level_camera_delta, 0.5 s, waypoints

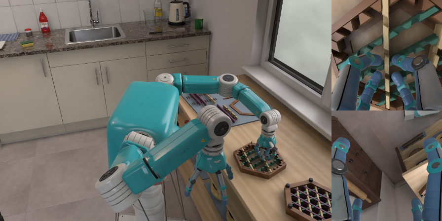R 108 630 640, 0 100 0, 90 0 43, 126, tips 0 -73 123, 72 0 123, 0 72 123, -72 0 123. L 443 935 1125, 1 100 -2, -65 -1 -76, 25, tips 0 20 123, 19 0 123, 0 -19 123, -20 0 123. Base. Camera 974, -1 51 86, 100 3 0

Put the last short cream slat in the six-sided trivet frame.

R500500500t500500500m500500500 L499484501500500500501t500500500i501500500m500499500r501500500 B500500500
